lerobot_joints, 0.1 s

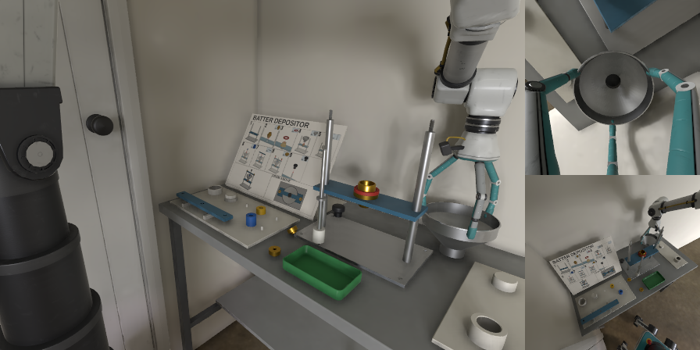R joints 78 62 -110 59 101 -61 -10, 525 -659 88, -1 0 -100, 100 9 -1, 144, tips 0 -76 199, 68 40 200, -69 40 200. Torso joints 467. Base. Camera -224 -468 402, 88 36 -32, 38 -93 0
{"j1.pos": 77.5, "j2.pos": 62.2, "j3.pos": -109.6, "j4.pos": 59.1, "j5.pos": 101.1, "j6.pos": -60.8, "j7.pos": -10.1, "grip.pos": 82, "thumb_x.pos": 0.0, "thumb_y.pos": -76.0, "thumb_z.pos": 199.3, "index_x.pos": 68.2, "index_y.pos": 40.2, "index_z.pos": 199.8, "middle_x.pos": -69.4, "middle_y.pos": 40.4, "middle_z.pos": 199.7, "t1.pos": 467.5, "forward.pos": 0.0, "left.pos": 0.0, "turn_left.pos": 0.0}

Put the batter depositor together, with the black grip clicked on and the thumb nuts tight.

{"j1.pos": 82.4, "j2.pos": 65.1, "j3.pos": -111.5, "j4.pos": 63.8, "j5.pos": 99.6, "j6.pos": -62.9, "j7.pos": -7.1, "grip.pos": 74, "thumb_x.pos": 0.0, "thumb_y.pos": -55.1, "thumb_z.pos": 201.3, "index_x.pos": 39.2, "index_y.pos": 24.0, "index_z.pos": 202.7, "middle_x.pos": -40.5, "middle_y.pos": 23.4, "middle_z.pos": 202.6, "t1.pos": 468.6, "forward.pos": 0.1, "left.pos": 0.1, "turn_left.pos": 0.0}
